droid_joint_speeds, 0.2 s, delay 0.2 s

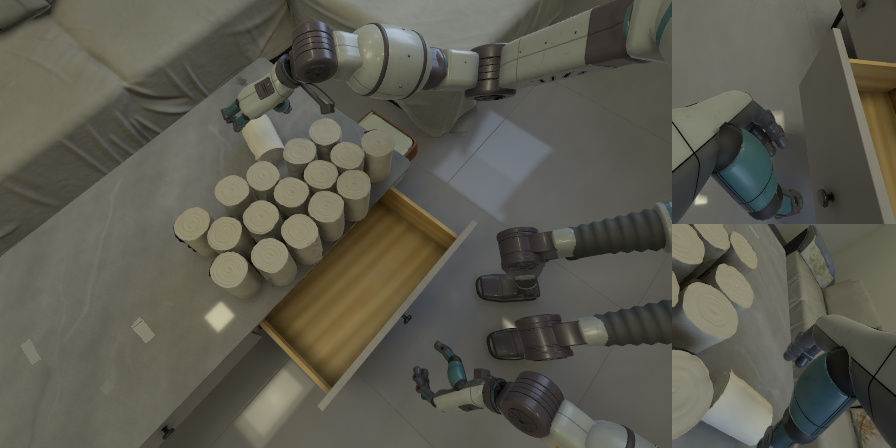R joints 51 34 -4 106 21 -69 -16, 790 -430 635, 22 -39 -89, 93 35 7, 110, tips 21 -7 153, 30 123 155, 6 123 154. L joints 12 44 -32 125 -2 -53 127, 408 147 401, 22 -68 -70, -55 -68 50, 60, tips 21 -17 153, 30 -98 154, 6 -98 154. Torso joints 253. Camera 604 155 1317, 2 -39 -92, -100 4 -4

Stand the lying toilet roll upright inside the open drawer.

[-0.01, -0.02, -0.01, -0.09, 0.03, 0.09, -0.04, 0.08, 0.000, 0.000, 0.000, 0.000, 0.000, 0.000, 0.000, 0.000, 0.000, 0.00, 0.00, 0.00, 0.00, 0.00, 0.00, 0.00, 0.50, 0.000, 0.000, 0.000, 0.000, 0.000, 0.000, 0.000, 0.000, 0.000, 0.000]
